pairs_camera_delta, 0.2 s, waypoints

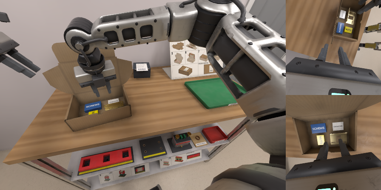R -156 -13 404, -9 58 81, 89 -31 32, 34. L -399 -87 369, 43 58 69, 32 62 -72, 34. Base. Head -22 40. Camera 1234, 0 -77 -64

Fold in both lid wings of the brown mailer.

R: position x=+51 y=-28 z=+10 rotation rx=+0.5 ry=-3.7 rz=-5.7 | L: position x=+0 y=+0 z=+0 | base forward=+0 left=+0 turn_left=+0.0 | head pan=+0.1 tilt=+0.0
